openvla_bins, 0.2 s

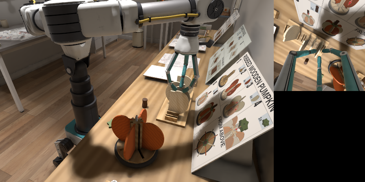R 167 -13 679, -1 84 54, -37 50 -78, 23, tips 0 -18 199, 16 9 200, -16 9 200. Camera 1303, 1 -85 -53

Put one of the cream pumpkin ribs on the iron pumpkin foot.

128 134 132 127 128 128 34 128 128 128 128 128 128 128 128 128
